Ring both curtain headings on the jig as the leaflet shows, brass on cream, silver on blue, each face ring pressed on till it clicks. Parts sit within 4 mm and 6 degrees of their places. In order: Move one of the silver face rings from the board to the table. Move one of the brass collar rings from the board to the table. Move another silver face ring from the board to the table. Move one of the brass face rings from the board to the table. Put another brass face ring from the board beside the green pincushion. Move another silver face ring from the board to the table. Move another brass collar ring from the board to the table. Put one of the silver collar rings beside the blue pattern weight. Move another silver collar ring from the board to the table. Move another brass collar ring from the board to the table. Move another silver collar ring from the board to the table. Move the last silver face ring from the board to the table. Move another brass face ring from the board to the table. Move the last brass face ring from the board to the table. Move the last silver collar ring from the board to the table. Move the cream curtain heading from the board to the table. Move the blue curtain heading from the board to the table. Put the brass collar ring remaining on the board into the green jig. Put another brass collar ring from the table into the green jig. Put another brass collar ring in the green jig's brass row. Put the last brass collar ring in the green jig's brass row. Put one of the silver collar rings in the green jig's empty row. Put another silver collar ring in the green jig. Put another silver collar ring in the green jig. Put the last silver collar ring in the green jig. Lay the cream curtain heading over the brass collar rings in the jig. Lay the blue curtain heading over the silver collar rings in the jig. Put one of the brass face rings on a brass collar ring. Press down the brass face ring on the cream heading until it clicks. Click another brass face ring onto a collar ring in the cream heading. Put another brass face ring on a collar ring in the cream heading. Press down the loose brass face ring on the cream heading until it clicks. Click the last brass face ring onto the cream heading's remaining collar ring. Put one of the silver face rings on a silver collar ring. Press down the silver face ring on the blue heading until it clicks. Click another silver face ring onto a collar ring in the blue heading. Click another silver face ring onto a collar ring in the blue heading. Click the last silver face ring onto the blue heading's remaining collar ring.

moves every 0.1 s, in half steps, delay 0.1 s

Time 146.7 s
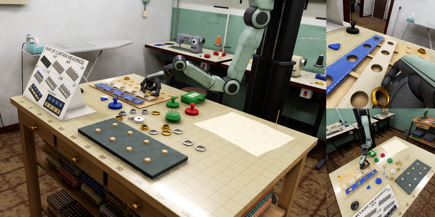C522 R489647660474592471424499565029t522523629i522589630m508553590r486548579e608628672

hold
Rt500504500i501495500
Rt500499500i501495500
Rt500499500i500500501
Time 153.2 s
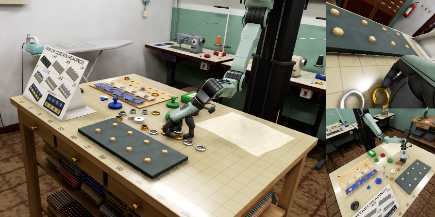C522 R527650537500600500400500499025t522525629i522585630m508553578r486551569e598605616

R499426504t500497500i500504500m500499504r500499504
R496412519m500500507r500499506
R489416542500502500500m500500507r500499507
R484444570501504498500m500500506r500499506
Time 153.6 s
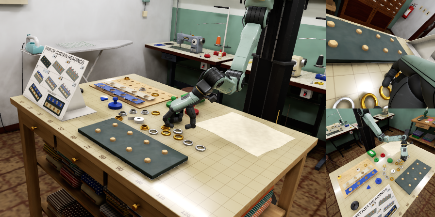C522 R526635540500600500400500500029t522523629i522589630m508553583r486550574e597605617

R479476594501506498500m500500504r500499504
R475494606501506498500m500500503r500499503
R474500607503506500500i499501500
R475502606503506500500
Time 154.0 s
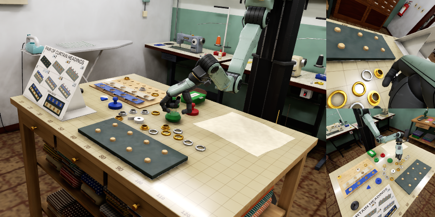C522 R521629564500600500400500504030t522522629i522589630m508553589r486548579e596612628

R477502607501506498500
R477500607500506500500
R475500606502506501500
R475502606503506500500
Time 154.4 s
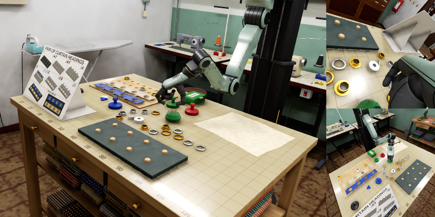C522 R517629584500600499400500508030t522522629i522590630m508553589r486548579e597619641

R476502604503506500500
R476500604503506500500
R476500604501506498500
R476500604500506500500
